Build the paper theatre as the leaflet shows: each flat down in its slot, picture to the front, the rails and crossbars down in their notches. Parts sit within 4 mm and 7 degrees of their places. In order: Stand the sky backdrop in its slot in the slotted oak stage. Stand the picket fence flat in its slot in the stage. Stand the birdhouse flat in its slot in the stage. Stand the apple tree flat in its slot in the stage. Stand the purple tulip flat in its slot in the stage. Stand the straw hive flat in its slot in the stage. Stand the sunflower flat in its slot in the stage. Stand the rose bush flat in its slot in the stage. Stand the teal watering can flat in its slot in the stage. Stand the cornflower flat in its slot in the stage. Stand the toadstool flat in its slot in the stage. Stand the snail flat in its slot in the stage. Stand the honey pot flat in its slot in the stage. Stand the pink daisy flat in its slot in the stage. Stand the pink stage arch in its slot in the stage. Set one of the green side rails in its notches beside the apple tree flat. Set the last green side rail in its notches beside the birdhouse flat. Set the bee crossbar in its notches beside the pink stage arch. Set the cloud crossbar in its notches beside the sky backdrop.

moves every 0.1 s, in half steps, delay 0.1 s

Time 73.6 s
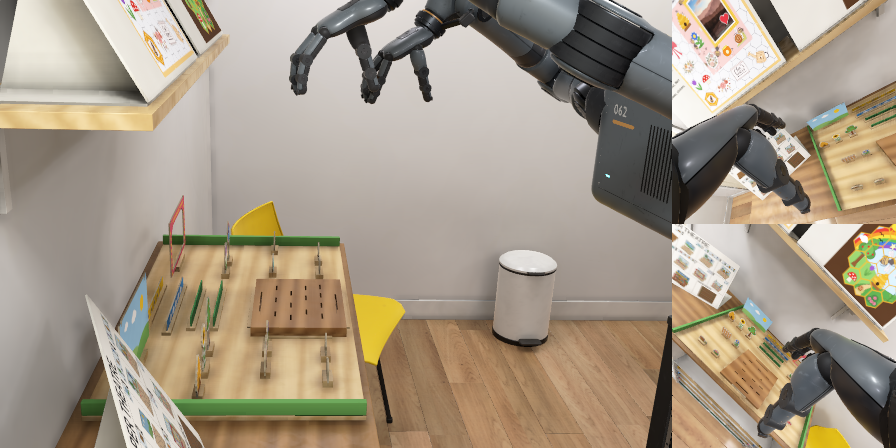C519 R532561629499600500403499475096t517487622i529606623m506607625r482607621e624556676 L502545544500600500597500524096t517513622i529394623m506393625r482393621e579522482

L500498500
hold
L500500503503500500500
L501506510508500500500
L500512520518500501500
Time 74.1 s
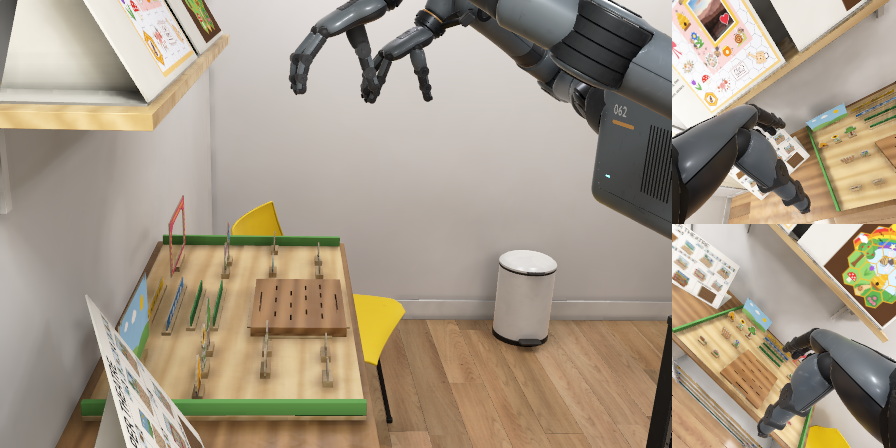C519 R532561629499600500403499475096t517487622i529606623m506607625r482607621e624556676 L502545544500600502597499524096t517513622i529394623m506393625r482393621e579522482

L500516531528500500500e497516483
L504518541540500497500e496522479
L510516552550498496500e497532472
L514512559561496493500e497542466
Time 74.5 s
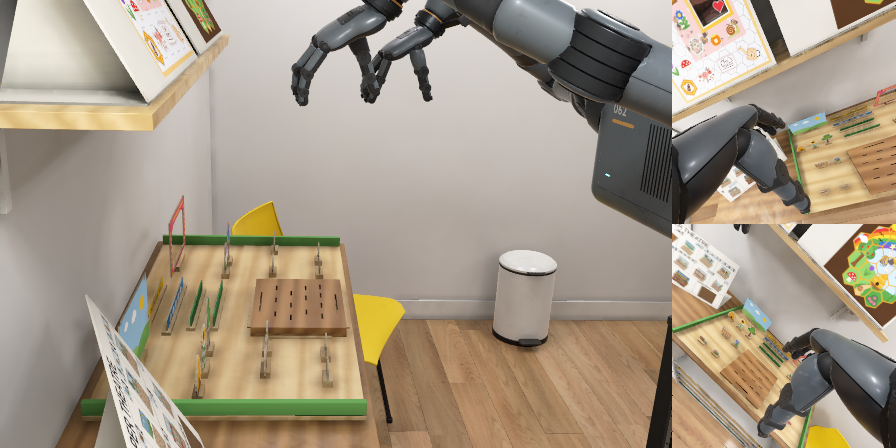C519 R532561629499600500403499475096t517487622i529606623m506607625r482607621e625556676 L502549553501597526597492524096t517513622i529394623m506393625r482393621e578525479

L518502564572492487500e497544466
L523490562582488483500e500552460
L527474558591484475500e504558456
L528458545599482466500e509566452
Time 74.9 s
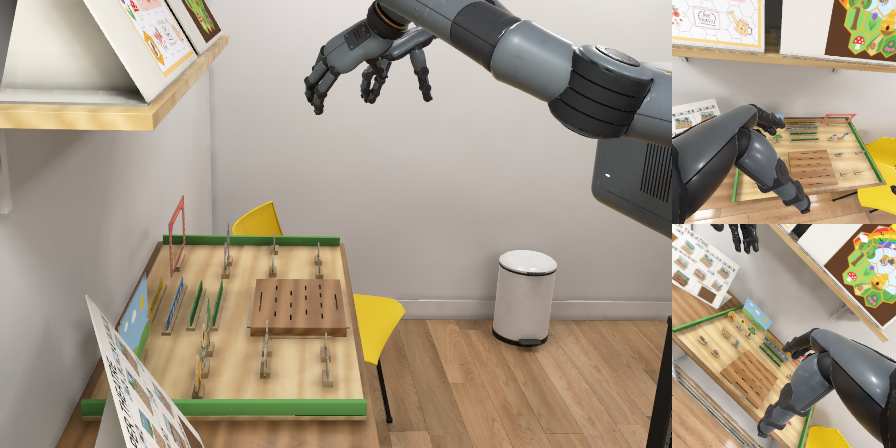C519 R532561629499600500403499475096t517487622i529606623m506607625r482607621e625556676 L507547569507568573593469520096t517513622i529394623m506393625r482393621e577535471

L528440528606478456500e513572451
L523426503612476445500e518574451
L514416475619476435500e526574449
L501416442622476427500e531580452
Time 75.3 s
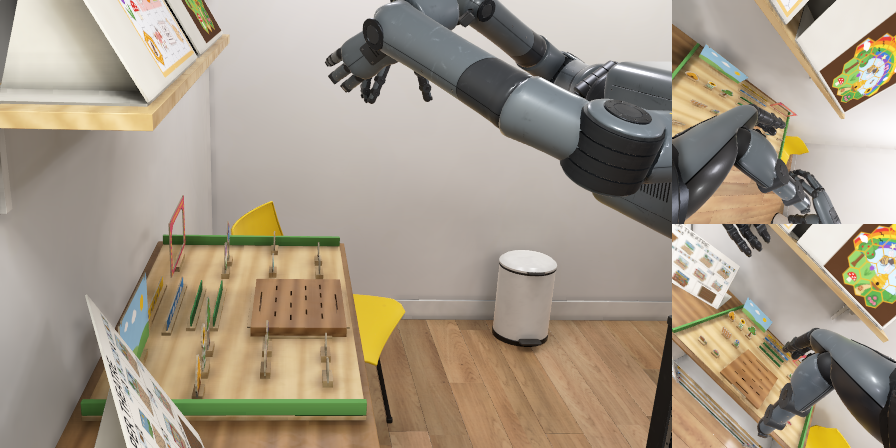C519 R532561629499600500403499475096t517487622i529606623m506607625r482607621e625556676 L512531574502493600572431494096t517513622i529394623m506393625r482393621e580549462

L490426411623476420500e537582455
L478444381625478412500e545582455
L469470359627482410500e552578456
L465500343629482408500
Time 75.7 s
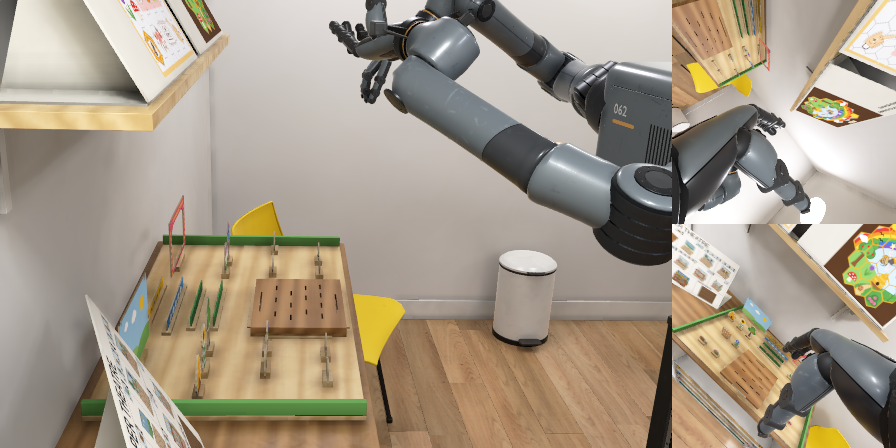C519 R532561629499600500403499475096t517487622i529606623m506607625r482607621e625556676 L507514551459428556530431434096t517513622i529394623m506393625r482393621e588565451

L465538337627482410500
L472568336627482412500e567572470
L483598344625480415500e571562472
L499622357620478420500e572550473
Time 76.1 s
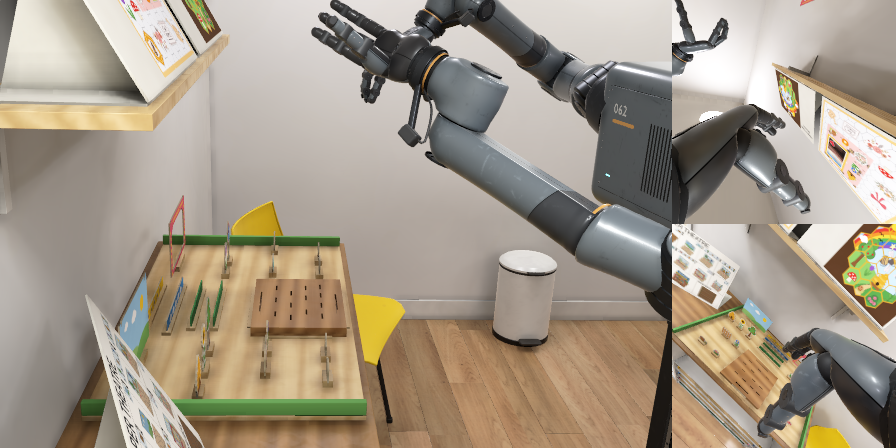C519 R532561629499600500403499475096t517487622i529606623m506607625r482607621e625556676 L498525514411457486515500401096t517513622i529394623m506393625r482393621e601579442

L514640376613474424500e572546479
L531646395606468428500e569538482
L548650415599464432500e569532485
L561644434589462439500e566526487
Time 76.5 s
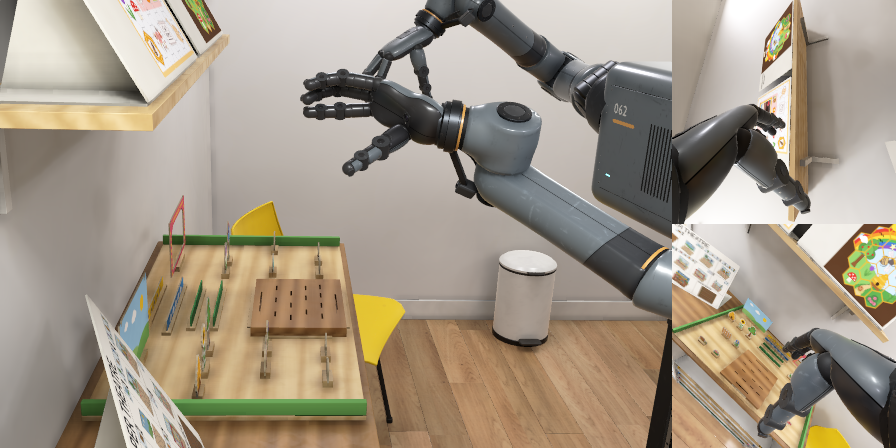C519 R532561629499600500403499475096t517487622i529606623m506607625r482607621e624556676 L503558488414534463550555433096t517513622i529394623m506393625r482393621e617589437

L572636448579460444500e562520489
L579624460567460448500e555514490
L581610470557462452500e552510493
L578592482547464456500e542504494
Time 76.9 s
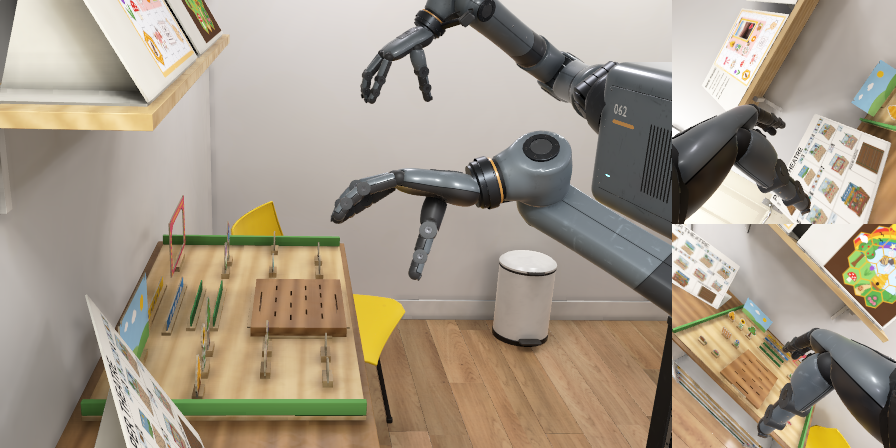C519 R532561629499600500403499475096t517487622i529606623m506607625r482607621e624556676 L519588478447581476585551484096t517513622i529394623m506393625r482393621e631593434

L575578487538466462500e537502494
L566562493530470468500e530502496
L555548496521476473500e523500497
L541534496514482480500e517498497
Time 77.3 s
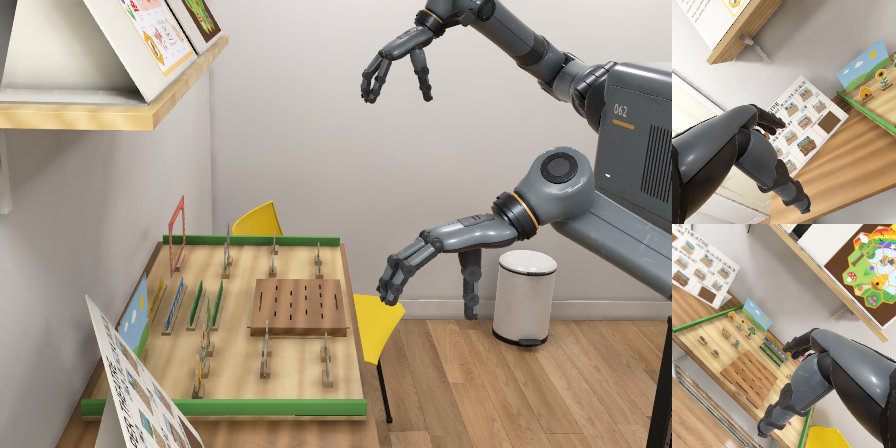C519 R532561629499600500403499475096t517487622i529606623m506607625r482607621e624556676 L536604476475596492595527517096t517513622i529394623m506393625r482393621e640595433

L528522497510488487500
L514510500
L503502500500500497500
L500500500
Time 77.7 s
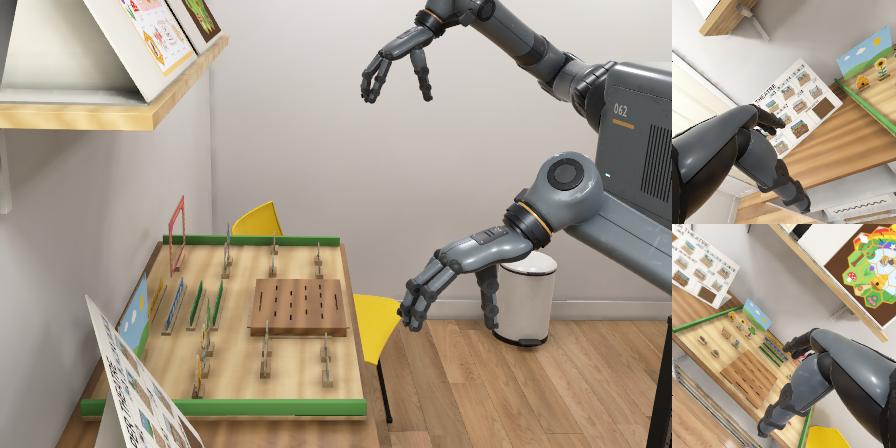C519 R532561629499600500403499475096t517487622i529606623m506607625r482607621e624556676 L541608475483598496595518525096t517513622i529394623m506393625r482393621e643595433

hold
L500500500
hold
R499502501
R492506506499504501500e497512500
R483512508496506501500e494516500
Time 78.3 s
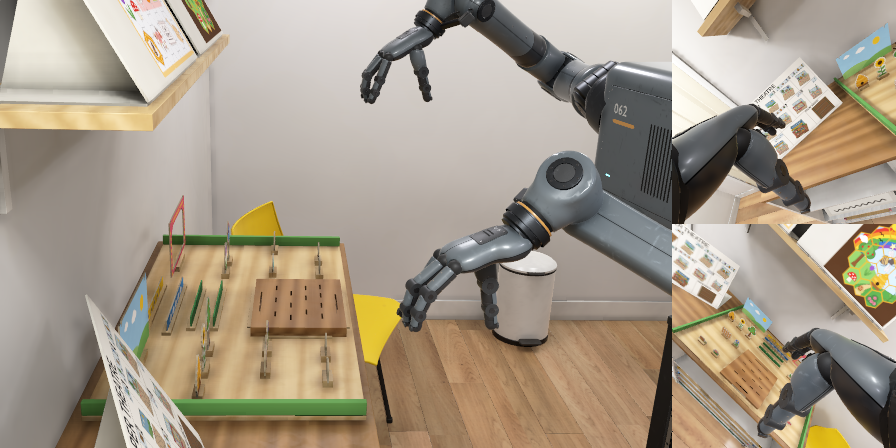C519 R532562629499600500403499475096t517487622i529606623m506607625r482607621e625556676 L541608475483598495595518524096t517513622i529394623m506393625r482393621e643595433

R477520511496508501500e490520499
R473526513494508500500e487528499
R467532510493510501500e483534497
R462538507492512503500e482540496
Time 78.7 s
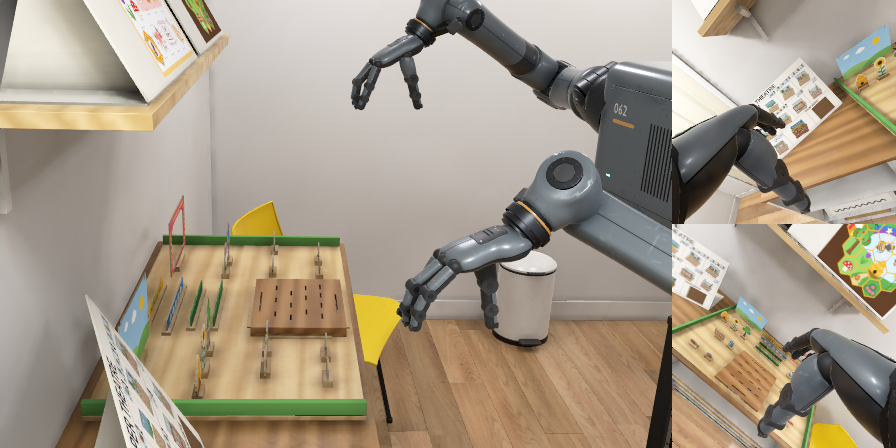C519 R526566631499600496402498481096t517487622i529606623m506607625r482607621e622560676 L541608475483598495595518524096t517513622i529394623m506393625r482393621e643594433

R456544504492510503500e476542493
R453552499493510501500e470546490
R452558489494510503500e466550486
R449560477494508503500e463550483
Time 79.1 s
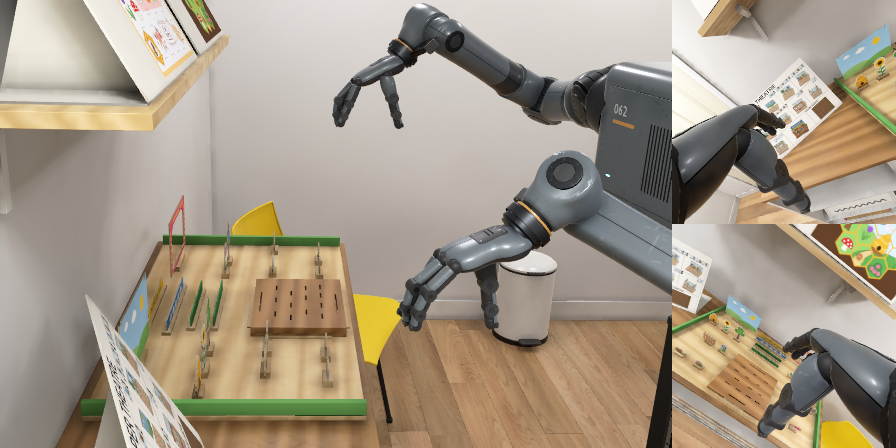C519 R516576632497599490401496489096t517487622i529606623m506607625r482607621e617569674 L541608475483598495595518524096t517513622i529394623m506393625r482393621e643595433

R446562466496506501500e459546482
R446562452497504503500e452546477
R448560439499500504500e451546473
R451558431500498506500e446538469
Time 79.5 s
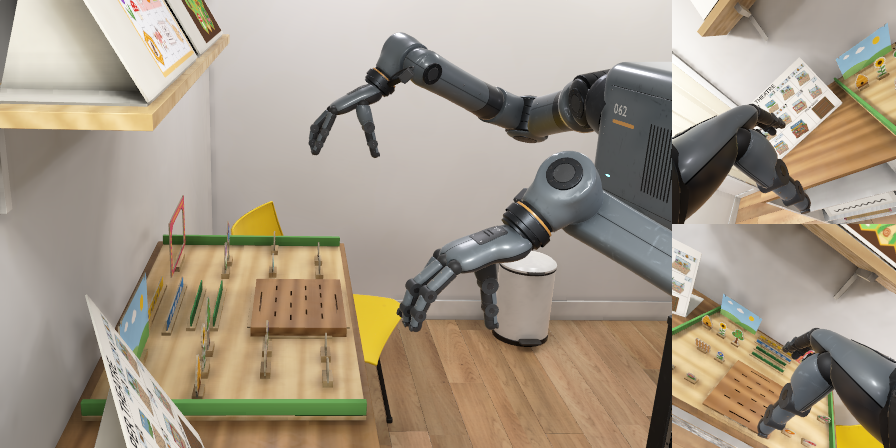C519 R505590623495599487400494493096t517487622i529606623m506607625r482607621e607579670 L541608475483598495595518524096t517513622i529394623m506393625r482393621e643595433

R455552421503496506500e448534467
R462546414504494507500e448534465
R466540409504490507500
R472534409506490508500
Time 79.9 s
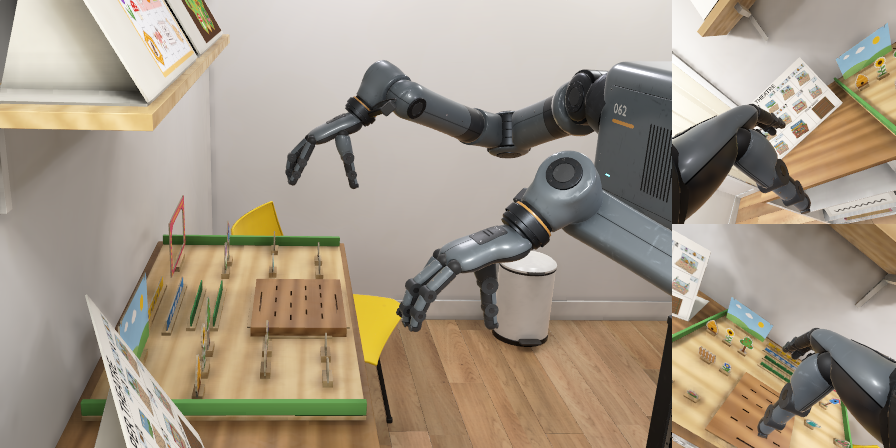C519 R495601606492599489401491489096t517487622i529606623m506607625r482607621e595586663 L541608475483598495595518524096t517513622i529394623m506393625r482393621e643594433

R479526414506490508500
R485522419506490508500
R489518429506490508500e468508473
R493512442506490508500e473500482
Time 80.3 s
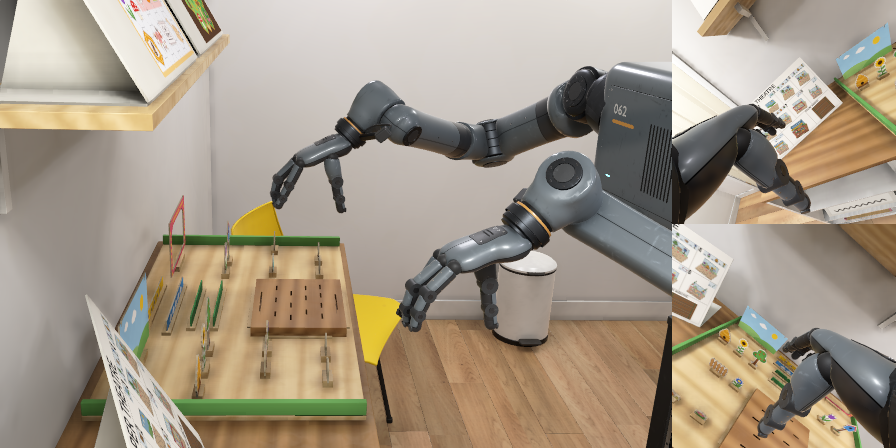C519 R490606588488599493403487481096t517487622i529606623m506607625r482607621e585590656 L541608475483598495595518524096t517513622i529394623m506393625r482393621e643595433

R496508453504492507500e479500484
R497506466501494504500e484502487
R499504479500496503500e492500492
hold
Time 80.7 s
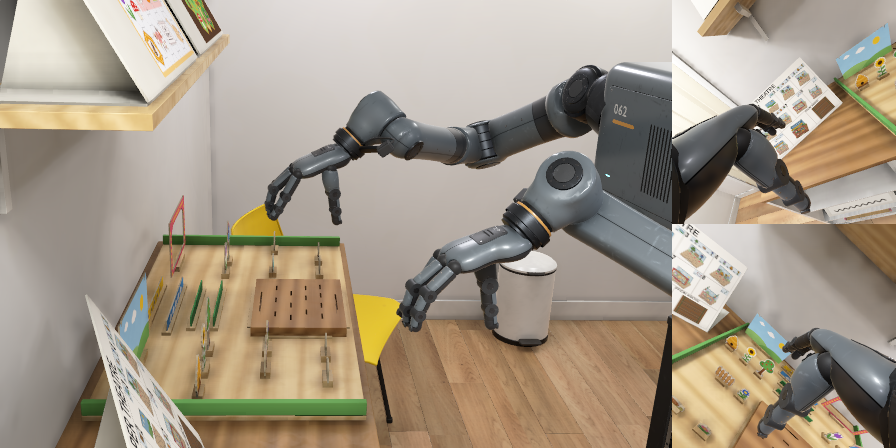C519 R489608578484599495404483476096t517487622i529606623m506607625r482607621e579590652 L541608475483598495595518524096t517513622i529394623m506393625r482393621e643595433

R501500499
hold
hold
hold
B493500500
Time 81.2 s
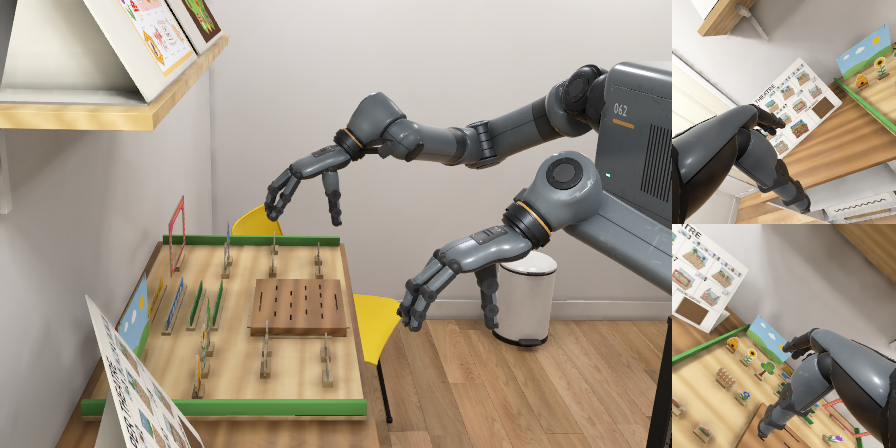C519 R489608578483598495405483475096t517487622i529606623m506607625r482607621e579590652 L541608475483598495595518524096t517513622i529394623m506393625r482393621e643594433

B478500500
B464500500
B458500500
B461500500
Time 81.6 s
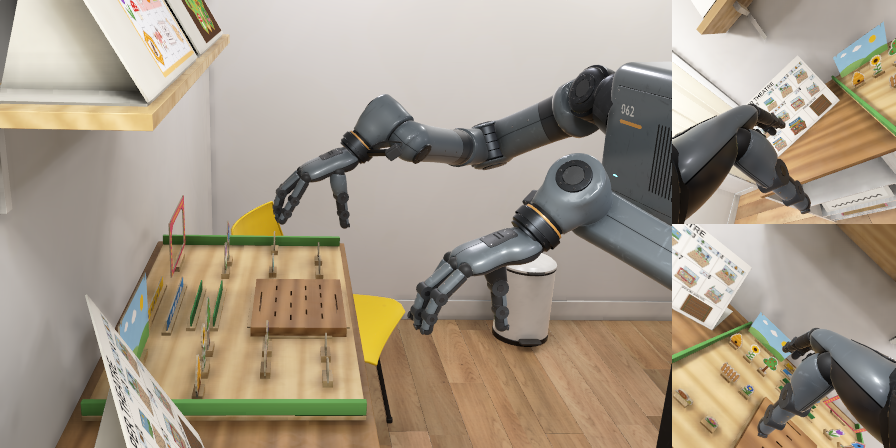C519 R495609579484599495405484475096t517487622i529606623m506607625r482607621e587590654 L547609477484599496596517524096t517513622i529394623m506393625r482393621e651594435

B473500500
hold
B499500494
B501500485
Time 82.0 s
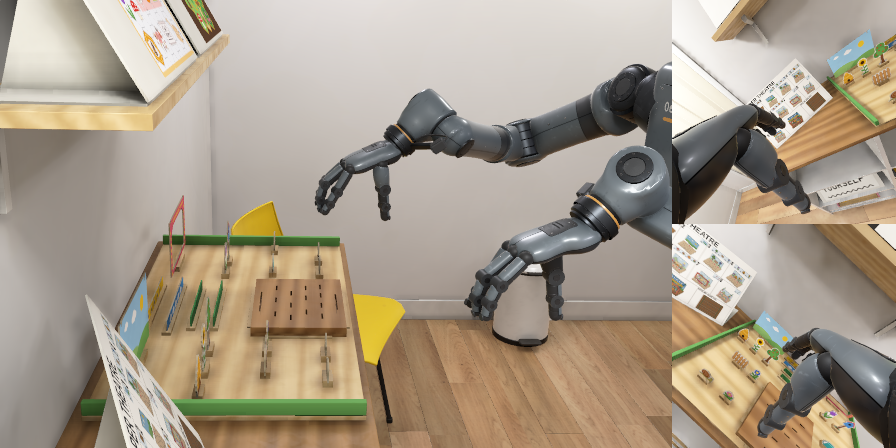C519 R511606584482598495405482475096t517487622i529606623m506607625r482607621e599590657 L563607481482598495595519524096t517513622i529394623m506393625r482393621e663594438

B501500474
R513492507 B500500465
L511492508 B499500456
L501498504 B500500449
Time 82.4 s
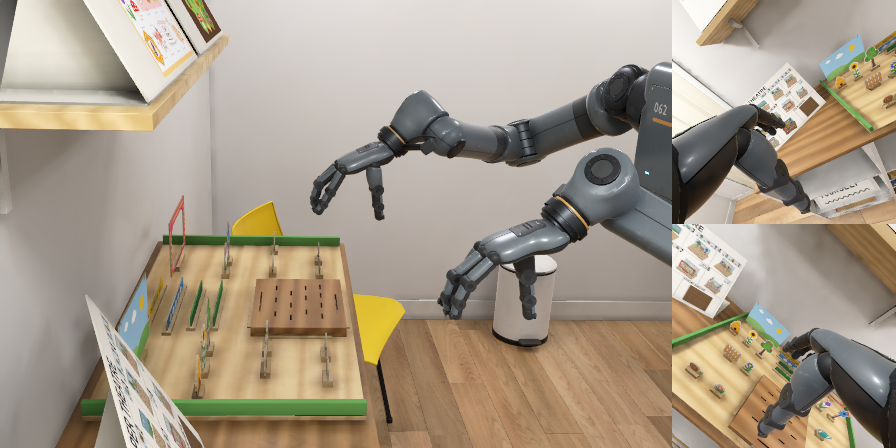C519 R510608593483599497403483482096t517487622i529606623m506607625r482607621e605590661 L555608487483598497597517518096t517513622i529394623m506393625r482393621e654594439

R494504500 B500500442
R493504501501502499500 B500500436
L499500501 B500500431
B500500426
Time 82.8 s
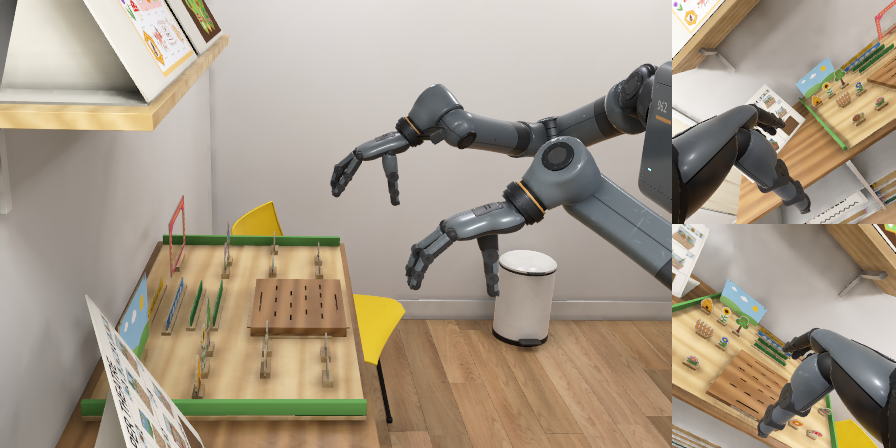C519 R518608621483599500401483499096t517487622i529606623m506607625r482607621e624590671 L545609509483598500598517501096t517513622i529394623m506393625r482393621e634595444

B500500422
B500500418
B500500417
B500500418
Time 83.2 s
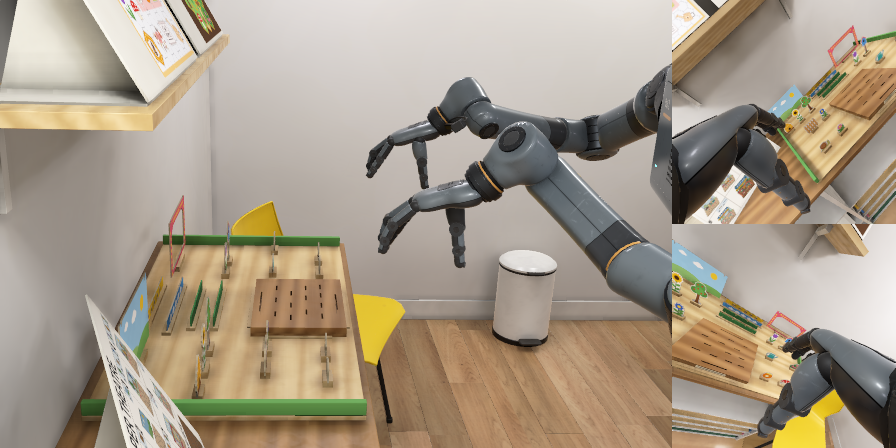C519 R538608655483599504404483522096t517487622i529606623m506607625r482607621e651590679 L537608540483598504596518478096t517513622i529394623m506393625r482393621e609595456

B500500419
R503500500 B500500420
B500500423
B500500427
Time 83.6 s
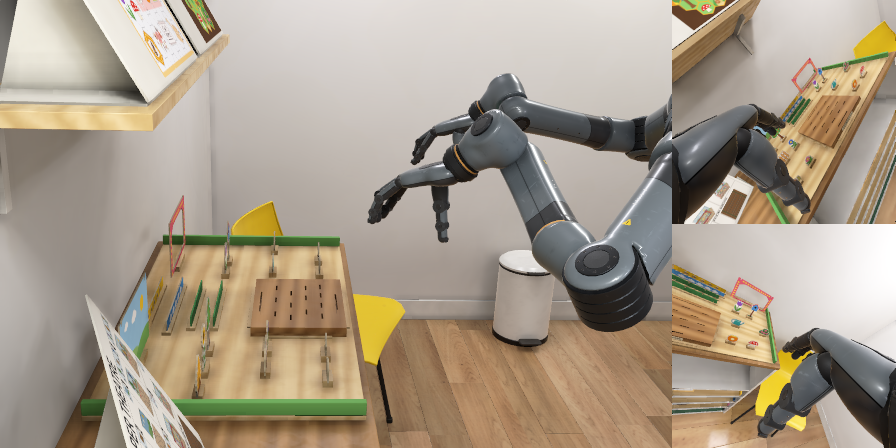C519 R565608684485599508412483544096t517487622i529606623m506607625r482607621e681590681 L537608573484598508588517456096t517513622i529394623m506393625r482393621e586595474

B500500433
B500500439
B500500446
R499498499 B500500454
